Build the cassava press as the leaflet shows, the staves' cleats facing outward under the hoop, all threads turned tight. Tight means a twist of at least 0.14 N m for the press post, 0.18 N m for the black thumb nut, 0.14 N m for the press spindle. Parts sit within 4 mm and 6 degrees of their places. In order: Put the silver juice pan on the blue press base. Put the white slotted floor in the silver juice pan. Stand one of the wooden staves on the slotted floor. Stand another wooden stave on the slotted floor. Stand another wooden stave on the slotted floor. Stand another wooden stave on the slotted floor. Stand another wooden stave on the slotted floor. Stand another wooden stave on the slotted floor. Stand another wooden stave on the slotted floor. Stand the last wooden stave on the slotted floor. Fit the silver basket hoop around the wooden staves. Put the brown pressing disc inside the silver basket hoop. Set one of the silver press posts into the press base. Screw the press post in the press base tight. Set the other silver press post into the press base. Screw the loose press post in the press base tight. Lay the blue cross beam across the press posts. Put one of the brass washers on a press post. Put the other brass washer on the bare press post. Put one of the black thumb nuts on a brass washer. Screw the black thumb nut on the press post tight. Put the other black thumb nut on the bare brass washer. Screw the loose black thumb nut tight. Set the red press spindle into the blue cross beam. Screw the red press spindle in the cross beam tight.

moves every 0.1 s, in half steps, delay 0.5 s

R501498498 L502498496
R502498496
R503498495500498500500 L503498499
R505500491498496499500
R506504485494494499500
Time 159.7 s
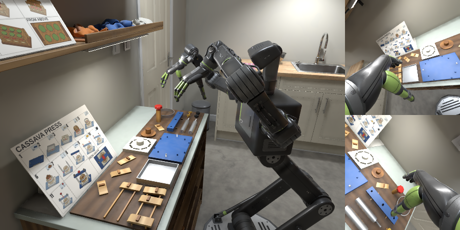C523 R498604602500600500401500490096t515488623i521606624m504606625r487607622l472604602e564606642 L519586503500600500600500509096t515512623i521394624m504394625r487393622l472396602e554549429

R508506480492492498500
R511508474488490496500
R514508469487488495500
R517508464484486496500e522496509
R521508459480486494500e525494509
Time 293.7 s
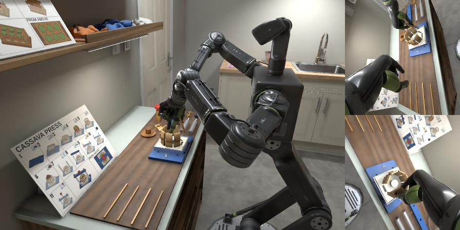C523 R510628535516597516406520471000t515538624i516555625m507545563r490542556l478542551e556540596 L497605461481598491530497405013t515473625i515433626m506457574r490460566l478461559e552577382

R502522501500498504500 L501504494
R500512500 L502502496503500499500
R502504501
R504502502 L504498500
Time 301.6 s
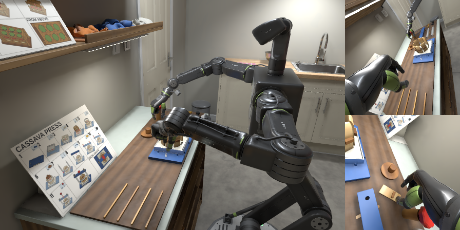C523 R477654594501600500412501452018t515524624i515570626m506543574r490540566l479539559e567579622 L495612449491597524534526409013t515473625i515433626m506457574r490460566l478461559e569578376

R502508501t500504500i500494500
R502502501t500504500i501494499
Ri501493500
Rt500499500
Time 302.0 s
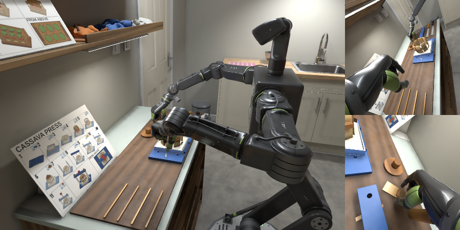C523 R478663594501600499412500452018t515524624i515570626m506543574r490540566l479539559e566585622 L495612449491597524534526409013t515473625i515433626m506457574r490460566l478461559e569578376

Rt500502499i500497499
Rt500508498i500494497m500500499r500500499l500500499
Rt501513497i501491496m500500497r500500497l500500497
Rt501513497i502489497l501500497
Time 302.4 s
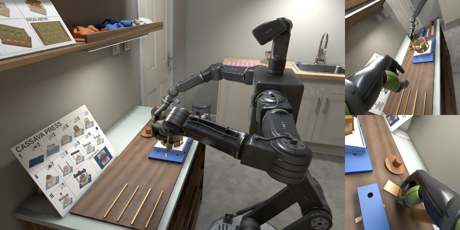C523 R478666594500600499412500452012t515527624i515564626m506543574r490540566l479539559e565587621 L495612449491597524534526409013t515473625i515433626m506457574r490460566l478461559e569578376

Rm500500497r500500497
R504500502m500500497r500500497l501501498
R504484500m500500497l501500498e497486501
R505462498502500501500m500500497r500500497l500500498e502472505 L503496506
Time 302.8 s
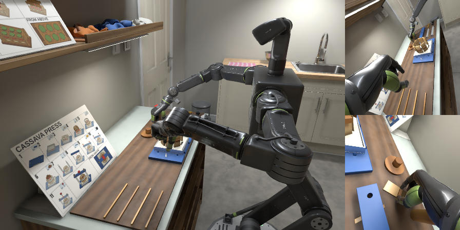C523 R477666594500600499412500452011t515527624i515562625m506544574r490540565l479539559e565587621 L495612449491597524534526409013t515473625i515433626m506457574r490460566l478461559e569578376

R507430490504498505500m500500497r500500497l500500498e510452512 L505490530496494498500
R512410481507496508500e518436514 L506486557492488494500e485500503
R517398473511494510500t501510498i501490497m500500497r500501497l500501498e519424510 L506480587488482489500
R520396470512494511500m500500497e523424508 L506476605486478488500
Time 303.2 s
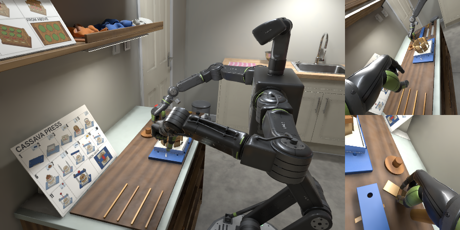C523 R478665594501600499412500452010t515528624i516562626m506544569r490540561l479540555e565585621 L495612449491597524534526409013t515473625i515433626m506457574r490460566l478461559e569578376

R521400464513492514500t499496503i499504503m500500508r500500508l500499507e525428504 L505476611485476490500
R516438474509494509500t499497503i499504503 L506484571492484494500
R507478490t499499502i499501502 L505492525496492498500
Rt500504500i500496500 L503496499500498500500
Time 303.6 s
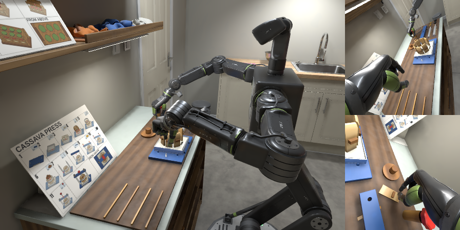C523 R479647590495600505413498450000t516539622i517552623m506544566r490540558l479540553e569572624 L496610459494598518542519411013t515473625i515433626m506457574r490460566l478461559e562578378

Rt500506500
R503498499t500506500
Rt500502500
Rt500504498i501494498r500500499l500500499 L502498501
